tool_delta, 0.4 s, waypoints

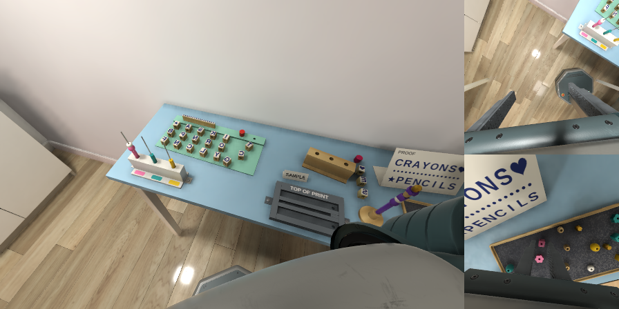R 711 585 214, 0 100 0, 74 0 -67, 28. L -557 244 117, 0 100 0, 94 0 35, 128. Base. Camera 634, 0 80 60, 100 0 0

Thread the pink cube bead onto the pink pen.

R499500529 L500500500 B500500500
